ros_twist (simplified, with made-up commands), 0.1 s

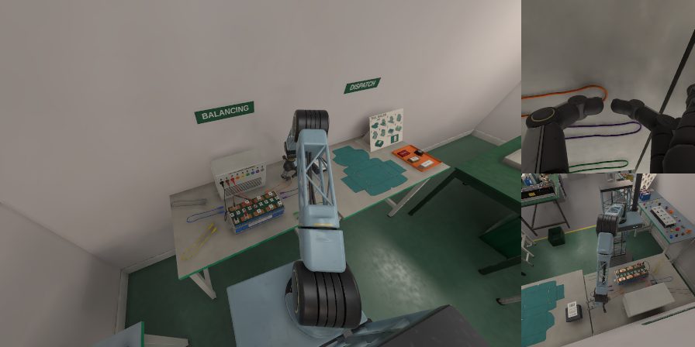R 775 -326 30, -6 -11 -99, 12 -99 10, 10, tips 0 -19 156, 30 122 159, 0 14 158, -30 123 159. Camera 17 176 954, 67 -23 -71, -33 -94 0

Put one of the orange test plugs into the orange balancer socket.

twist: {linear: {x: -0.011, y: 0.001, z: -0.061}, angular: {x: 0.00, y: 0.00, z: 0.00}}
gripper: {position: 0.011}
thumb: {thumb_x: 0.000, thumb_y: -0.027, thumb_z: 0.012}
index: {index_x: 0.000, index_y: 0.035, index_z: -0.028}
middle: {middle_x: 0.000, middle_y: 0.057, middle_z: 0.030}
ring: {ring_x: 0.000, ring_y: 0.039, ring_z: -0.028}
